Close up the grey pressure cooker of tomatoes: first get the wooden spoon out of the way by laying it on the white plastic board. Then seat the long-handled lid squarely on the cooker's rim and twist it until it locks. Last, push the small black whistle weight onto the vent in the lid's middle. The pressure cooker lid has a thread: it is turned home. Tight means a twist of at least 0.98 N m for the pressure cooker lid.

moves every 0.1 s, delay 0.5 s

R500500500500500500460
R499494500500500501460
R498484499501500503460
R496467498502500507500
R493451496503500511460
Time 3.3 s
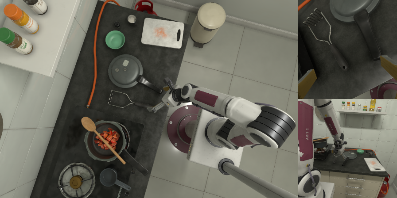C583 R513768281449586502557532575144

R488439492505501514460
R483434489506502517460
R478434484507504518460
R474436481507506519460
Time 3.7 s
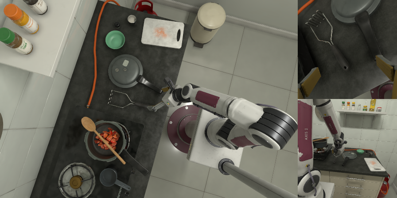C583 R513764281446584503557533575106

R470441477508507517460
R468448476509506515474
R467455474510505512500
R469465474511503508500
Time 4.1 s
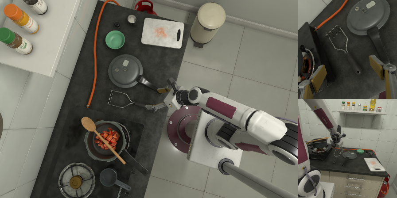C583 R508743278433574509552538577093

R471472473510503505500
R471477472509503503500
R469480469507505501500
R465483465505507499500
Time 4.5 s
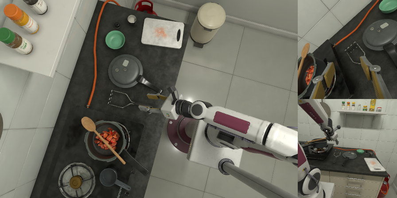C583 R498726271423560522551538577064

R460486460503509496500
R457490454501511493500
R455493450501511491500
R454497447501509491500
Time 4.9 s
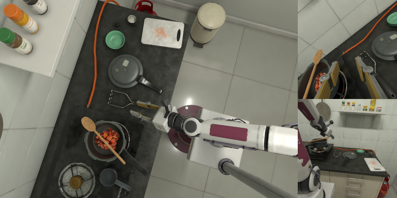C583 R488718262422554531553532578042

R455500448501507492500
R457502451502505493500
R463502458502503495500
R471502467501501497500
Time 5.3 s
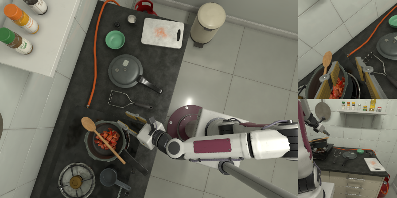C583 R474714248429557541564526572042

R482501479
R490501489500500500500
hold
hold
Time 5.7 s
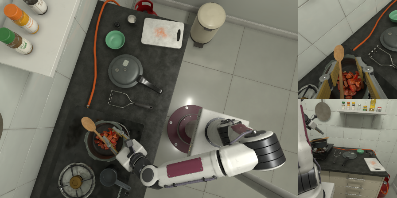C583 R460714232438563548571519568042

R500500500500500500500
hold
hold
R496508503501500499500
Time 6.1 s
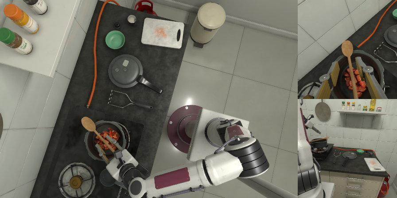C583 R455714226439563548572518567042

R491518506502500498500
R484532510504500496500
R480540511505499495500
R481542510504499495500
R484538508503499497500
R489531505
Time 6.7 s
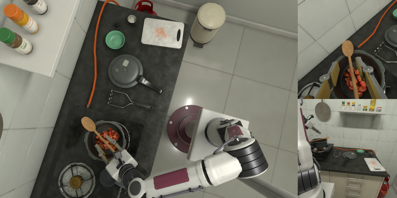C583 R454716227440563549572516568042

R493524502
R497515501
R498508500500500500500
hold
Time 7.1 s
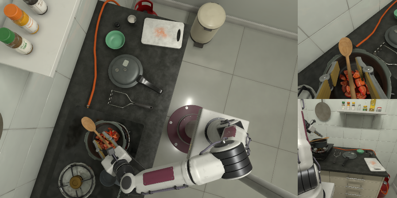C583 R448729231443564551572509569042

R500501500500500500460
R500500500500500500460
R500499500500500500460
R500499500
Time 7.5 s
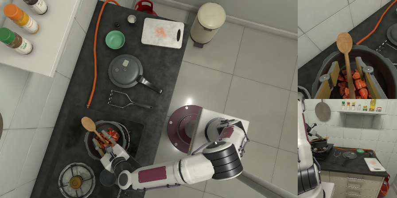C583 R446735231443564552572509569042

hold
R500500500500500500467
hold
hold
hold
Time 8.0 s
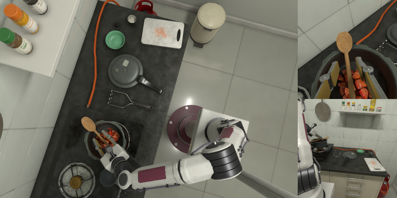C583 R446735231443564552572509569033

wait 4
R500490501
R501479504500500501500
R504467516
R507465531500499501500
R512472549
R515485560501498499500
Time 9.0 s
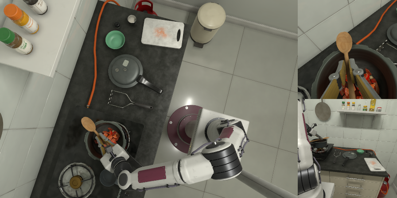C583 R446735231443564552572509569010

R518496567
R519502569502498498500
R521505569502497499500
R522507568502496499500
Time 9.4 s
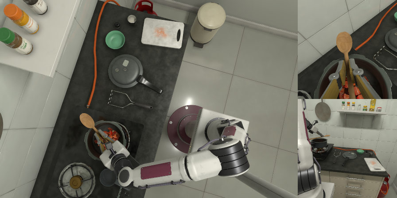C583 R448725239442564551571510569010

R524509567501496499500
R526512566501496498500
R528513565501496498500
R529515565501496498500
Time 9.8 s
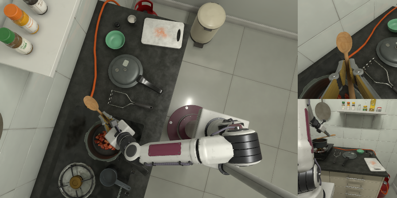C583 R454724261442564550570507571010

R530516564501496499500
R531518563500496498500
R532520561500497498500
R532520561500497499500
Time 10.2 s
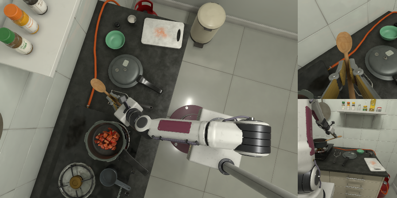C583 R462728283440564548566506575010

R533520561500498499500
R534520561500498499500
R534521560500498499500
R535522560501498499500
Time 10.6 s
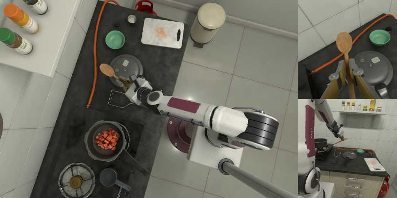C583 R472733304439565545562504578010

R534522560501498500500
R535522560502498500500
R535521560502498500500
R535522559503498500500
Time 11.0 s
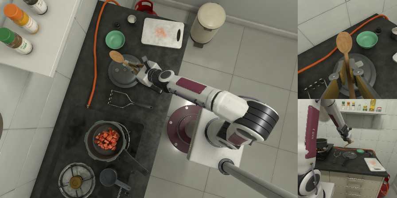C583 R483740324438566543560504580010

R534523559503497500500
R534526558503497500500
R534528557502497500500
R535530556502498500500
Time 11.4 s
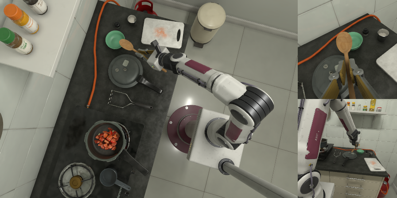C583 R494748343437566541557503582010

R535533554502498500500
R534537551501498500500
R532540545501497500500
R528541539500497500500
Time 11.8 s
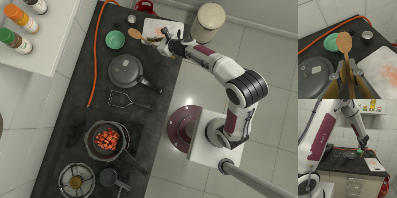C583 R506756362435565541554501584010

R522535529500497500500
R516527519
R509515510
hold
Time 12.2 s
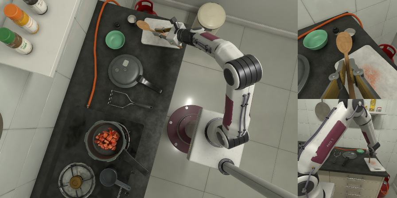C583 R517768379434564539551500586010

R501502502
hold
hold
hold
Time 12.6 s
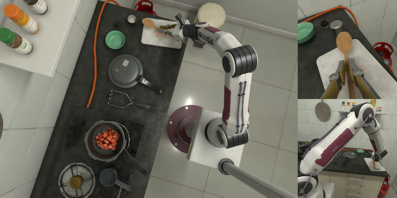C583 R523778387433564537549500587010

R500506500
R500512500500499500500
R500517500
R500517500
R500516499
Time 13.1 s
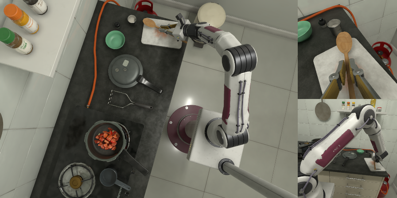C583 R523778387433564537549500587010

R500514499500500500530
hold
R500505500
hold
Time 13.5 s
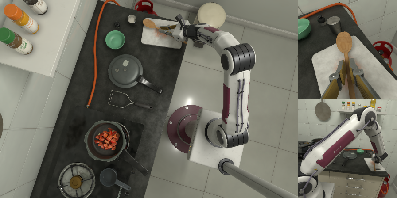C583 R523783387433564537548500588010

hold
hold
hold
hold
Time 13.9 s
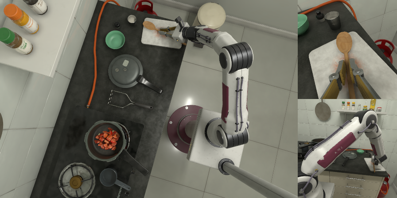C583 R523786387433564537548500588011

R500490500
R500478500500501500500
R498460498500504499500
R494448494500508499500
R484445484498512498500
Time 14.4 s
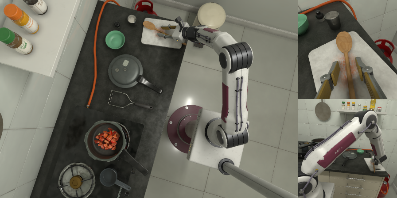C583 R523786387433564537548500588040

R474452473496515497500
R465467463495517496500
R461480458495519495500
R462490458495519495500
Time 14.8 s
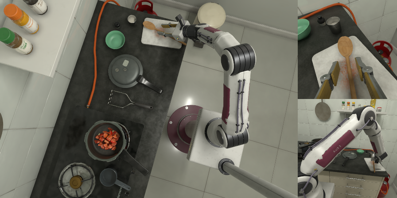C583 R523776386434565539551500586040

R465495460496519495500
R468497464498518496500
R470499466499517497500
R472499468501516498500
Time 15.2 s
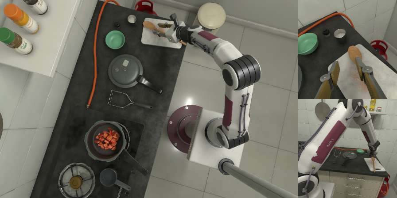C583 R513763376445569547566501575040

R471500466502516499500
R468499461504518500500
R464499456504520501500
R461500451505521502500
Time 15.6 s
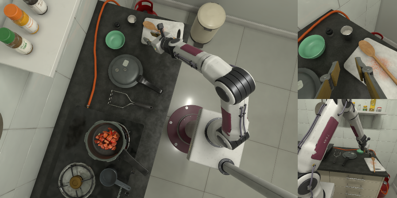C583 R502762364459573555580500560040

R460501449505521502500
R460502447505520502500
R461503447505519502500
R463503448504517502500
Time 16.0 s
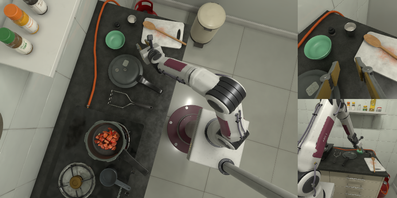C583 R491761352471571564591498542040

R467504453503514501500
R474503463502511501500
R483502475
R491501486501504500500
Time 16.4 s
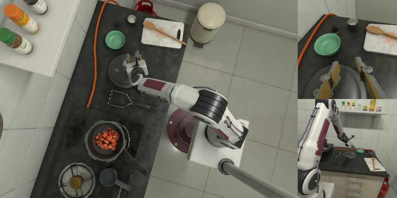C583 R478762336486567573598499520040

hold
hold
hold
R499506503498502501500
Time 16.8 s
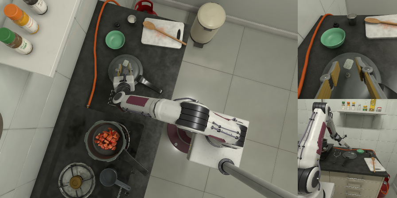C583 R469763322495565576600500506040

R499512506497505501500
R499519508494509500500
R500523509493512500500
R499526509494511500500
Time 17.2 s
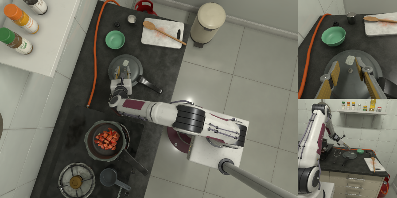C583 R468763321497564577600499505040

R500527508496508500500
R500525506
R500521504
R499515501
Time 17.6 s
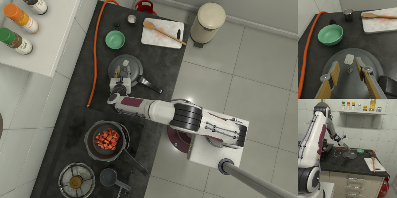C583 R468768323503568573600500497040

hold
R500503500
R500500500500500500460
hold
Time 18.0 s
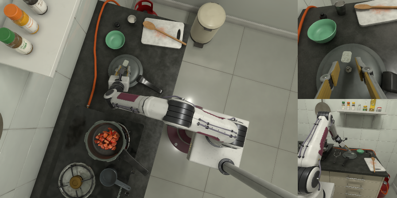C583 R468776325508570570599500489040

hold
hold
hold
hold
hold
